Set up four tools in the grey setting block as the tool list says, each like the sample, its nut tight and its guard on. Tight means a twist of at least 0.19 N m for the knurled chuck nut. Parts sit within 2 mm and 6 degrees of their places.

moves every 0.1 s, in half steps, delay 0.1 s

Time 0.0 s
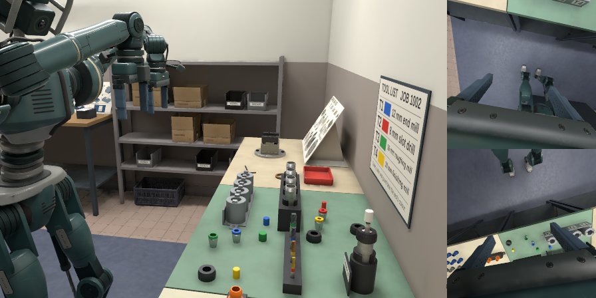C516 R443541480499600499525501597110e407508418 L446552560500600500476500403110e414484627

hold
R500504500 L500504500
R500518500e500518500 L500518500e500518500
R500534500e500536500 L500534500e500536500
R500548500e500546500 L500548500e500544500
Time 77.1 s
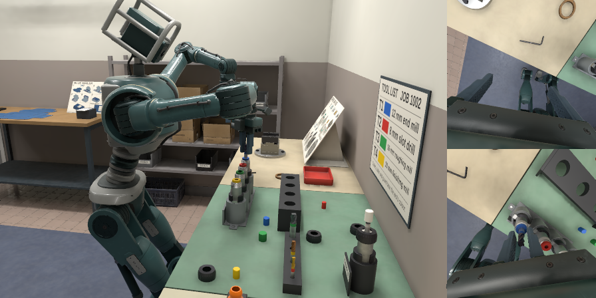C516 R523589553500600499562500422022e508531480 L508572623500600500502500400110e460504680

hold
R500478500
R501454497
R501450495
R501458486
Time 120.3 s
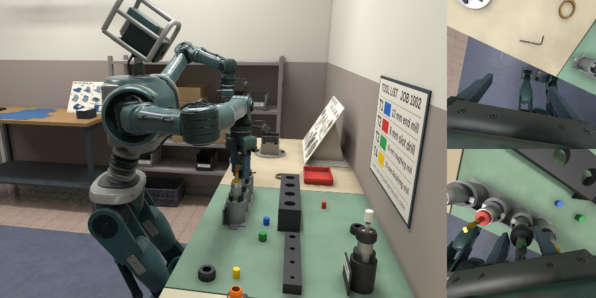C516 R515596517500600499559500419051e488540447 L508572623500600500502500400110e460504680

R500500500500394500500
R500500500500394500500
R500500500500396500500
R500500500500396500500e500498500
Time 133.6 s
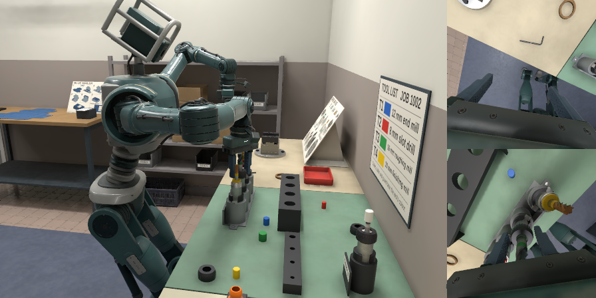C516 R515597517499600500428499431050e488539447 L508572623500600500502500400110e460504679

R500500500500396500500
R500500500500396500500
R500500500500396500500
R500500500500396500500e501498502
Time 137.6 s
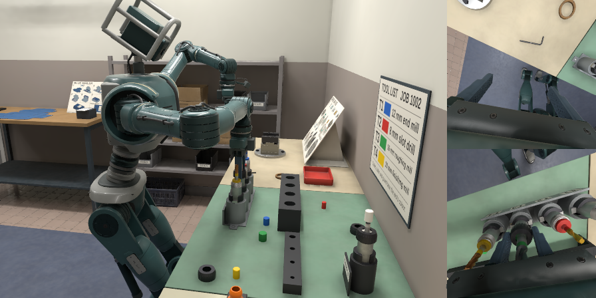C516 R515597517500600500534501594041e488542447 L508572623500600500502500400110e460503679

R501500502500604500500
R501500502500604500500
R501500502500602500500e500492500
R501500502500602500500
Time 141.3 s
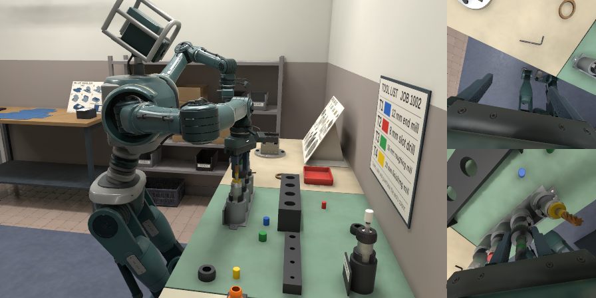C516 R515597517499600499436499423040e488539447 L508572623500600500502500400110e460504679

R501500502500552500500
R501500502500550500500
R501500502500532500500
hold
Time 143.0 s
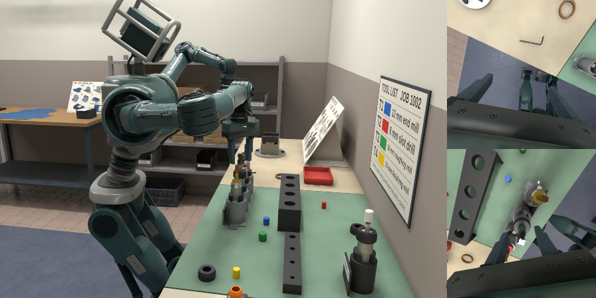C516 R515583517500600500413500450051e487533447 L508572623500600500502500400110e460504679

R490454467498486501500
R486474445498478501496
R480496423500472500500
R475510410500466500505
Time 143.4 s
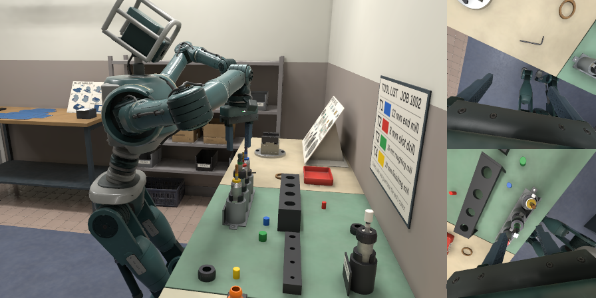C516 R513572510499600499419499442053e481531443 L508572623500600499502499400110e460504680

R473522404500462500500
R473530404500462500500
R474536401498462501500
R474540401498462501500
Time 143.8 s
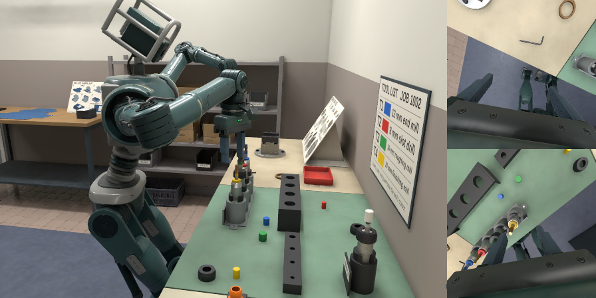C516 R507577490500600500437500422058e462539432 L508572623500600499502499400110e460504680

R472542402500460500500
R472544402500460500500
R475546403498462501500
R475550403498462501500e418520502
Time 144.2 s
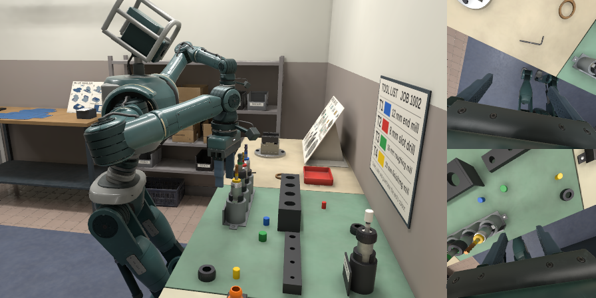C516 R501586468499600500463500407058e440545427 L508572623500600499502499400110e460504680

R474552406499462498500e423522508
R474554406499462498500
R476560409500464500500
R478566416498466501500
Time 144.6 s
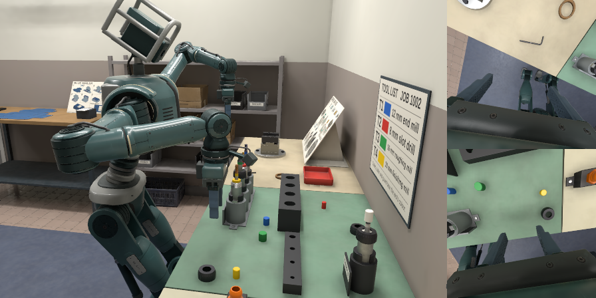C516 R496597447499600500490500401058e424549428 L508572623500600499502499400110e460504679

R482572427499470498500
R484572442499476498500e482506506
R490562464500486500500
R498548485500494500500
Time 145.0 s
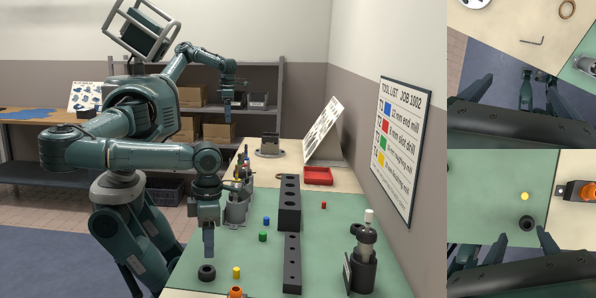C516 R491613431499600500512500401058e417550430 L508572623500600500502500400110e460504680

R501528497
R500508500
hold
hold
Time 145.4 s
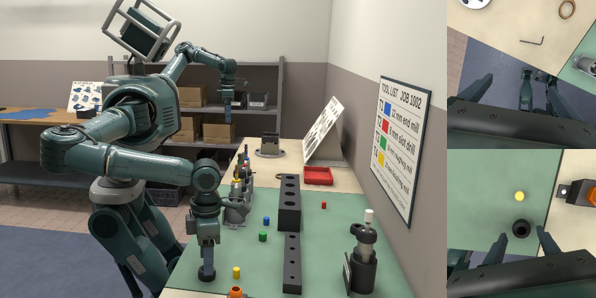C516 R490619429498600500515500401058e417550429 L508572623500600500502500400110e460504680

hold
hold
R500516500
R503532501
R503534501
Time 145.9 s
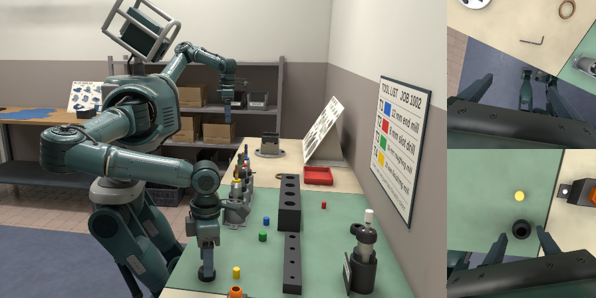C516 R490622429499600500515500401058e418549429 L508572623500600500502500400110e460504679

R500526500
R497514499
R500506500
hold
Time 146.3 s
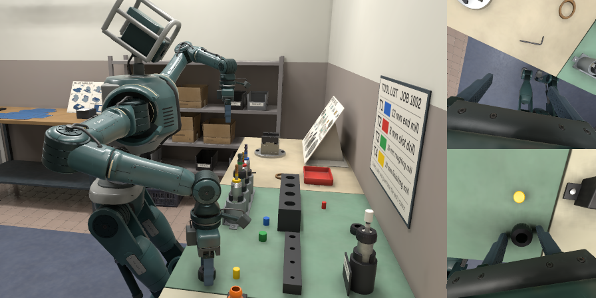C516 R490626429499600500515500401058e419549429 L508572623500600500502500400110e460504679

R500500500500500500460
R500498500500500500460
R500498500500500500460
R500500500500500500460
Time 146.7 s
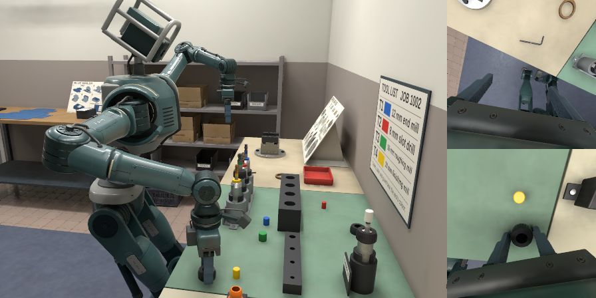C516 R491626429499600500515500401042e419549429 L508572623500600500502500400110e460504679

R500500500500500500490
R500500500500500500490
R500500500500500500490
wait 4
R501480506500498500500
R505456516500494500500
R510440536500486500500
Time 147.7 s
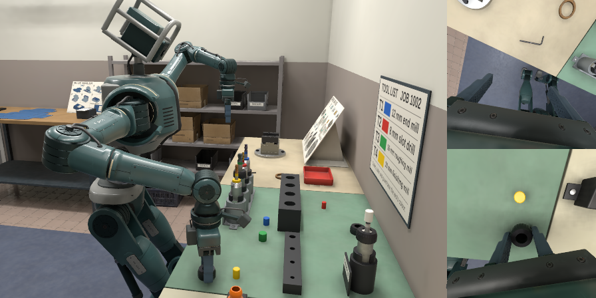C516 R491625430499600500515500401041e419549429 L508572623500600500502500400110e460504679

R515432556500480500500e506504499
R520430569500476500500e519506496
R522432576500472500500e534502494
R522438580500470500500
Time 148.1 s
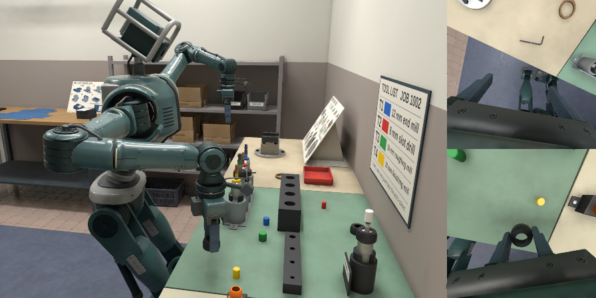C516 R493612439499600500526500403041e420549429 L508572623500600500502500400110e460504679

R523440582501472502500
R525440581501472502500
R523442582500470500500
R523442582500470500500
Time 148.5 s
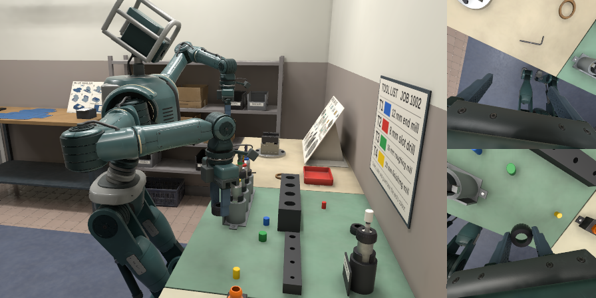C516 R499597458499600499549500413041e432548427 L508572623500600500502500400110e460504679

R524442583500470500500
R525446585501470502500
R525448585503470501500
R525452585502470499500e588462527
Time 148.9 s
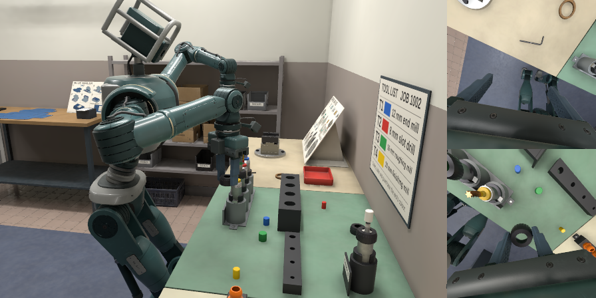C516 R505584476499600499567500426041e450543428 L508572623500600500502500400110e460504679

R524458583500470500500
R521474574500474500500
R516494558502478499500
R510512533502486499500
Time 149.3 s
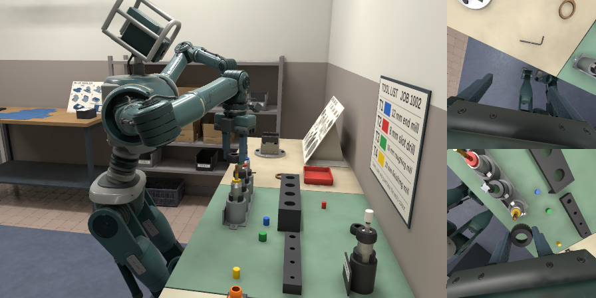C516 R510576494499600499582500442041e468536435 L508572623500600500502500400110e460504679

R505522516
R500516504
R500506500
hold
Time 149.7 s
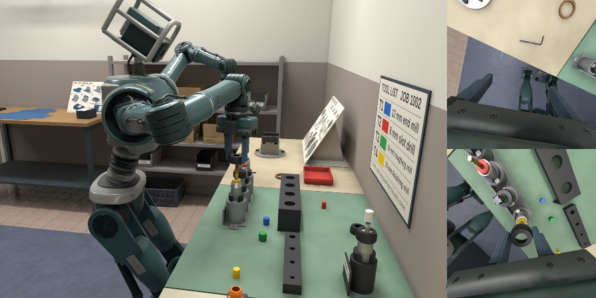C516 R511579499500600499585500448041e472536437 L508572623500600500502500400110e460504679

hold
R500508500
R500520500
R502530499
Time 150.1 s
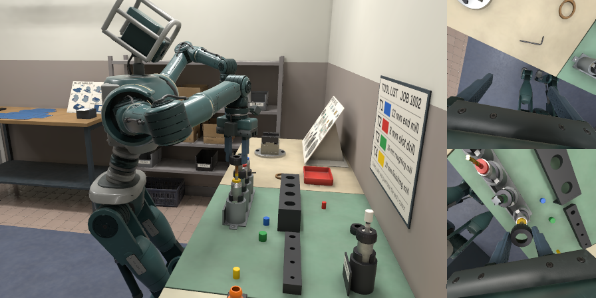C516 R511580499500600499585500448041e472537436 L508572623500600500502500400110e460504679

R502536499
R500536500
R498534501
R500532500
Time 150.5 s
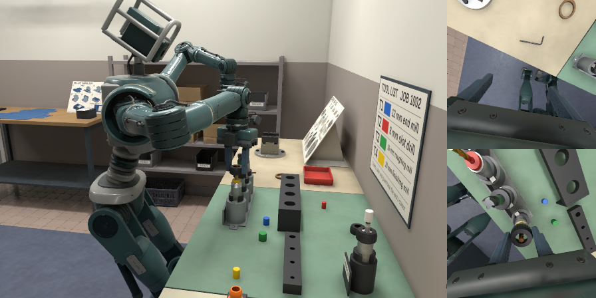C516 R511588499500600499585500448041e471539436 L508572623500600500502500400110e460504679

R500530500
R500524500
R500518500
R500512500
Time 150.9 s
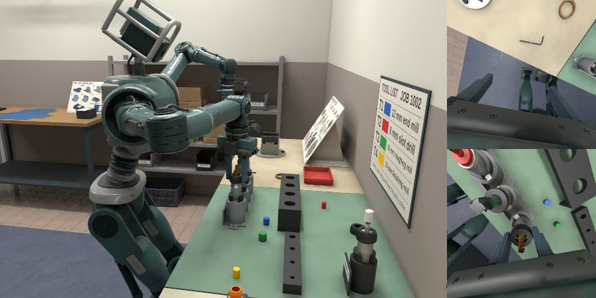C516 R511594499500600499585500448041e471541436 L508572623500600500502500400110e460504680

R500508500
R500504500
hold
hold
R501502502500542500500e500492500
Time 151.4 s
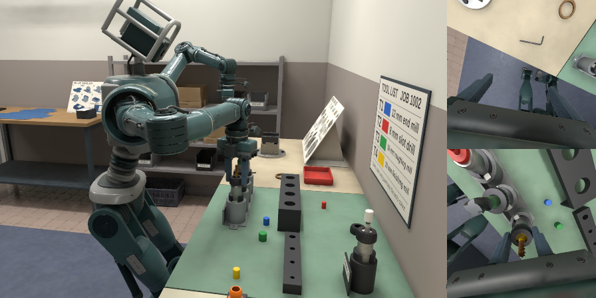C516 R511595499499600499585500448041e471542436 L508572623500600500502500400110e460504679

R501502502500586500500
R501502502500604500500
R500502500500604500500
R500502500500604500500
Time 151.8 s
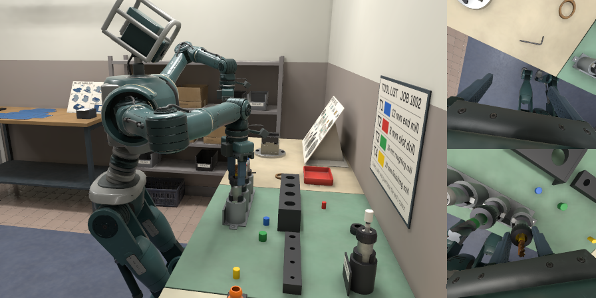C516 R511595499499600499541500409041e471541436 L508572623500600500502500400110e460504679

R501502502500604500500e500494500
R501502502500604500500
R501502502500604500500
R501502502500604500500
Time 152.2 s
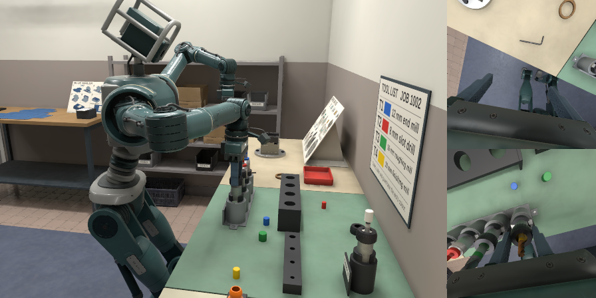C516 R511596499499600499465499406041e471541436 L508572623500600500502500400110e460504679

R501502502500604500500
R501502502500604500500e499496498
R501502502500604500500
R501502502500604500500
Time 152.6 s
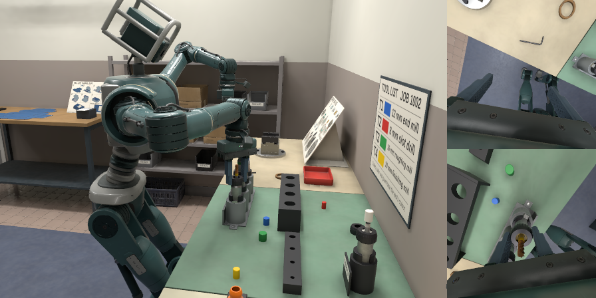C516 R511596499499600499409499458041e471541436 L508572623500600500502500400110e460504679

R501502502500598500500
R501502502500562500500
hold
hold
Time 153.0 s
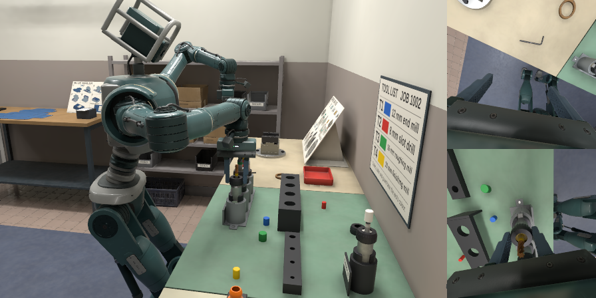C516 R511596499499600499401499513041e471541436 L508572623500600500502500400110e460504679

hold
R500500500
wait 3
R500500500500500500514
R500500500500500500509
hold
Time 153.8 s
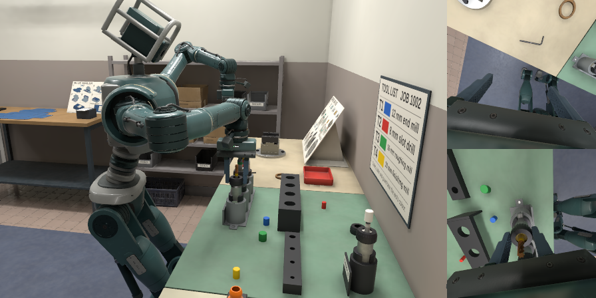C516 R511596499499600499401500513041e471541435 L508572623500600500502500400110e460504679

hold
R501500502500484500500
R501502502500442500500
R500502500500406500500
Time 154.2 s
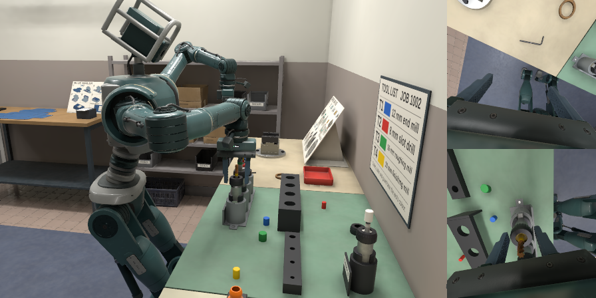C516 R511596499500600499400500508050e471541436 L508572623500600500502500400110e460504679

R500502500500394500500
R502500499500392500500
R502500499500392500500e501496502
R500500500500392500500
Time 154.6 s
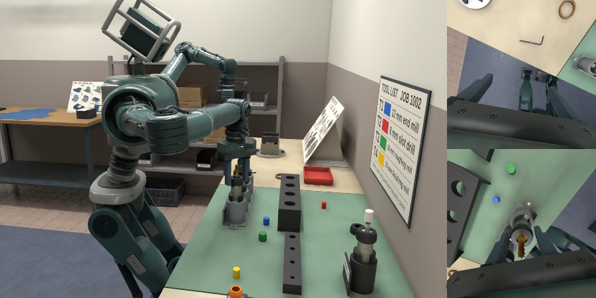C516 R511596499499600499421499438050e471542436 L508572623500600500502500400110e460504679

R500500500500392500500
R500500500500392500500
R500500500500392500500
R500500500500392500500e501496502
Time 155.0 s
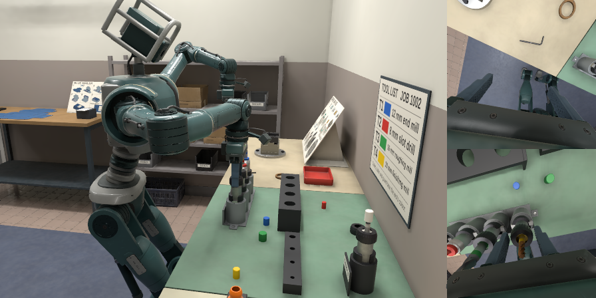C516 R511596499499600499491499400050e471542436 L508572623500600500502500400110e460504679

R500500500500392500500
R500500500500394500500
R500500500500394500500
R500500500500392500500
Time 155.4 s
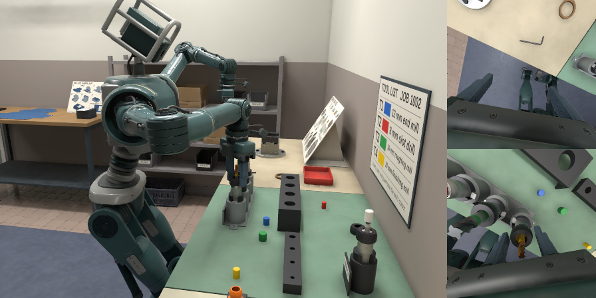C516 R511596499499600499565500424050e472542436 L508572623500600500502500400110e460504679

R500500500500392500500e496494498
R500500500501392502500
R500498500501392502500
R500500500500392500500
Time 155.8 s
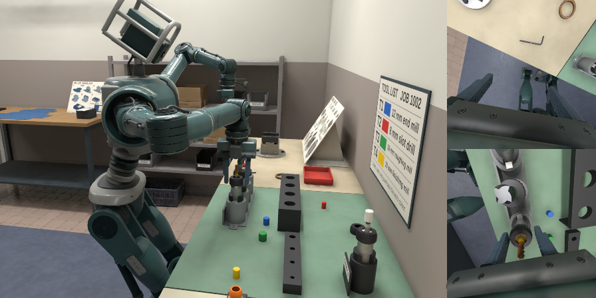C516 R511596499500600499599500485050e471542436 L508572623500600500502500400110e459505679

R500502500500392500500
R500500500500392500500
R500500500500392500500e500496500
R500500500500392500500
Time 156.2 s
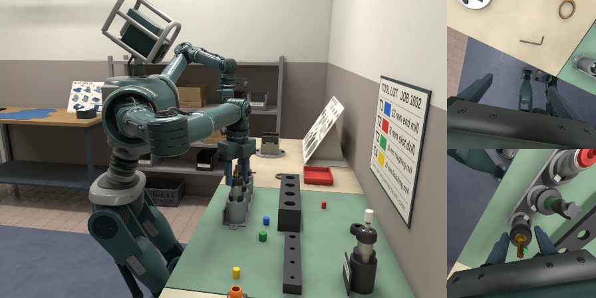C516 R511596499499600499572501569050e472543436 L508572623500600500502500400110e459505679

R500500500500392500500
R500500500500392500500
R500500500500392500500
R500500500500394500500e501500502
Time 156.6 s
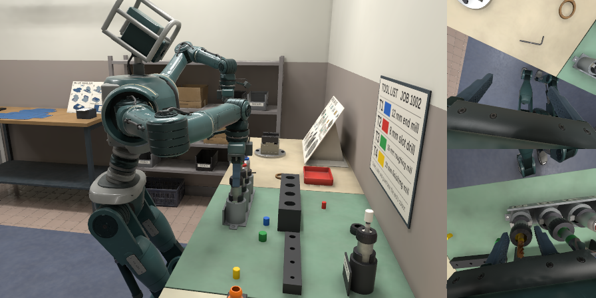C516 R511596499500600499499501600050e471543436 L508572623500600500502500400110e460504679

R500500500500394500500
R500500500500408500500
R500500500500450500500
R500500500500486500500
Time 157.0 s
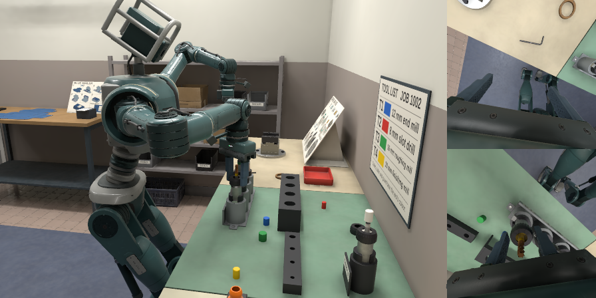C516 R511596499500600499430500572050e471544436 L508572623500600500502500400110e460504679

hold
R500500500500500500460
R500500500500500500460
R500500500500500500460
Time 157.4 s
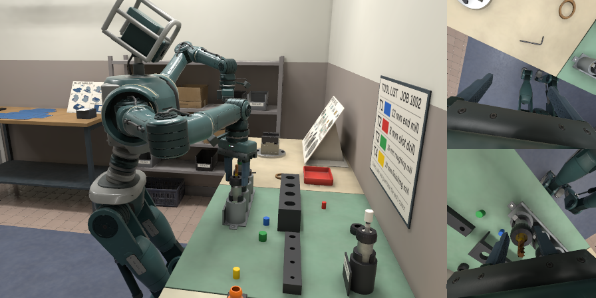C516 R511596499500600499426500567050e471544436 L508572623500600500502500400110e460504679

R500500500500500500490
R500500500500518500490
R500500500500560500490e501494502
R500500500500594500500
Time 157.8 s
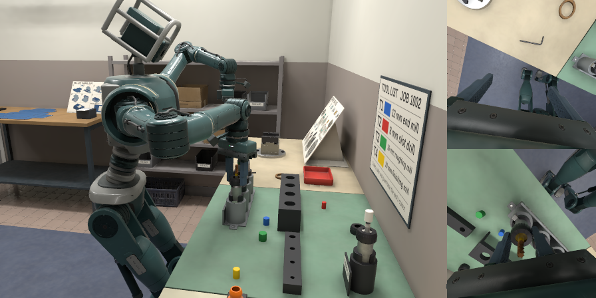C516 R511596499500600499429500571041e471544436 L508572623500600500502500400110e460504679

R500500500500606500500
R500500500500608500500
R500500500500608500500e501496502
R500500500500608500500
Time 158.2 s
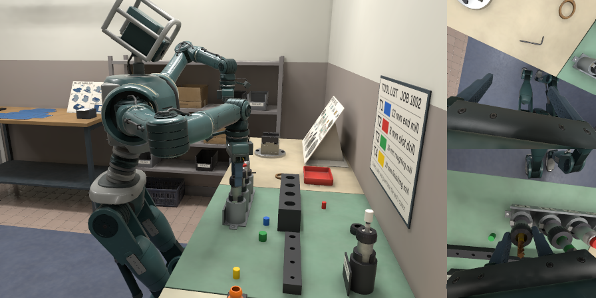C516 R511596499500600499496501600041e471544436 L508572623500600500502500400110e460504679

R500500500500608500500
R501500502500608500500
R501500502500608500500e501494502
R501500502500608500500
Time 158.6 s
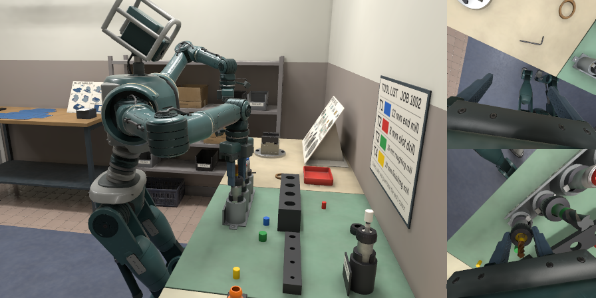C516 R511596498499600499570501571041e471543436 L508572623500600500502500400110e460504680

R501500502500608500500
R501500502502608499500
R501500502502610499500
R501500502500610500500e500494500
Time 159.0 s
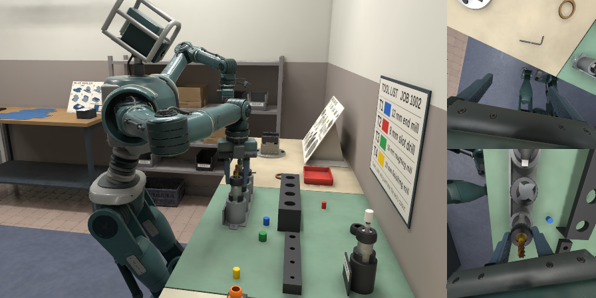C516 R511596498499600499600501498041e471543436 L508572623500600500502500400110e460504679

R502500503500608500500
R502500503500608500500
R504500502502608499500
R503500501501608497500
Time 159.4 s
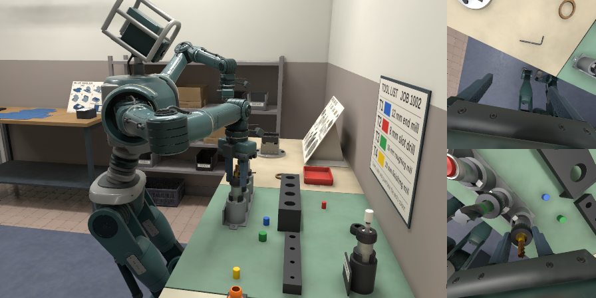C516 R511596499499600499567500426041e472542436 L508572623500600500502500400110e460504679

R503500501499608498500e501494502
R503500501500608500500
R503500501500610500500
R503500501499610498500
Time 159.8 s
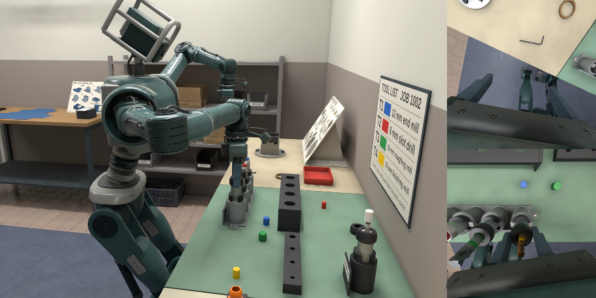C516 R511596499499600499503499400041e471542436 L508572623500600500502500400110e460504679

R503500501499608498500
R503500501500608500500e500496500
R502500499500608500500
R502500499500608500500
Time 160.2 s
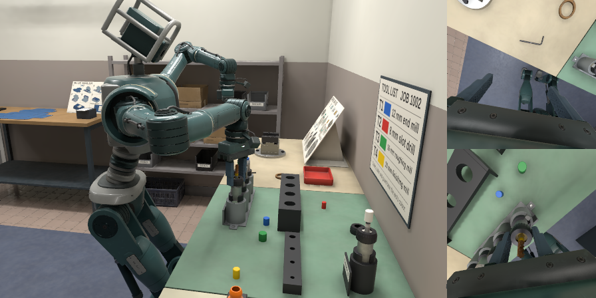C516 R511596499499600499422499437041e471542436 L508572623500600500502500400110e460504679

R502500499500608500500
R502500499500592500500e501496502
R502500499500552500500
hold
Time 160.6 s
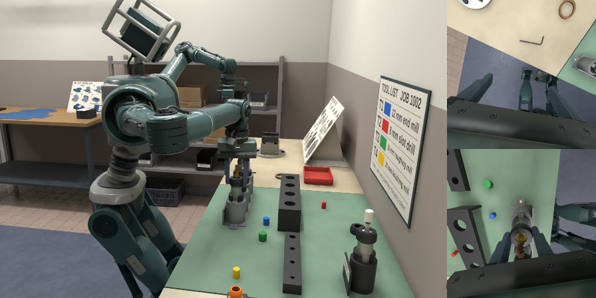C516 R511596499499600500400499508041e471542436 L508572623500600500502500400110e460504679

hold
R502500499500500500514
R502500499500500500509
hold
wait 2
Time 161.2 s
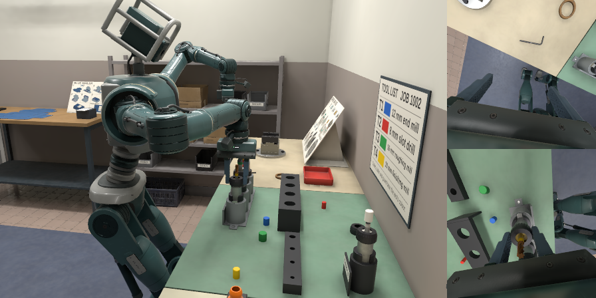C516 R511596499499600500401499516041e471542436 L508572623500600500502500400110e460504679

hold
R500500500500498500500
hold
R498500501500496500500
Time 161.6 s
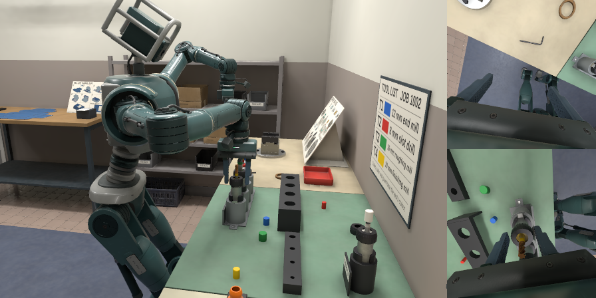C516 R511596499499600500401499515050e471542436 L508572623500600500502500400110e460504679

R500500500500464500500
R500500500500420500500
R500500500500398500500
R500500500500392500500e501496502
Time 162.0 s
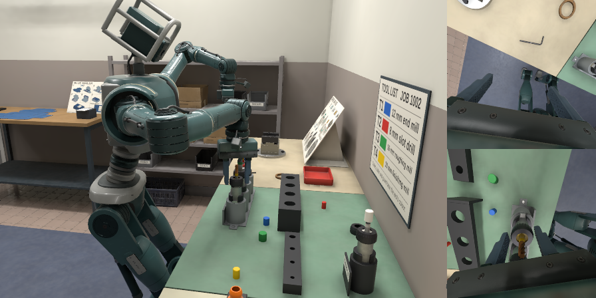C516 R511596499499600500403499476050e471542436 L508572623500600500502500400110e460504679

R500500500500392500500
R500500500500392500500
R500500500500392500500
R500500500500392500500
